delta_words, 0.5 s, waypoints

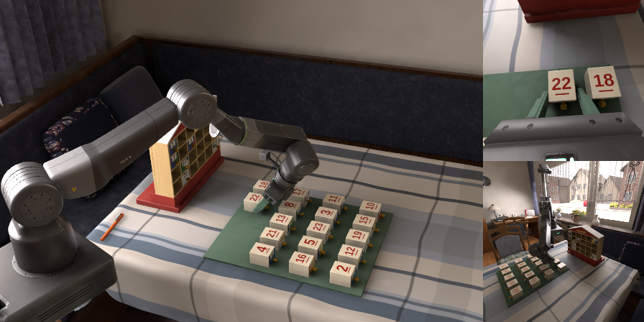R 6 1105 1572, -53 81 23, 40 0 92, 55. Base. Camera 1134, -2 52 85, 100 5 0

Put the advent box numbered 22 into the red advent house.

R left 1 near 1 tipaway 0 close 4 B500500500
